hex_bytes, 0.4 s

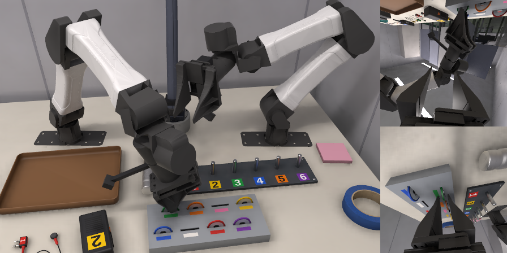R -46 585 526, 40 91 7, -12 -2 99, 19. L -11 439 659, -54 12 -83, 83 -9 -55, 51. Camera 627, 0 58 81, 100 1 0

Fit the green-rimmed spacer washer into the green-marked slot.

7F78127DE7ED80E807BBB800800800800800800538
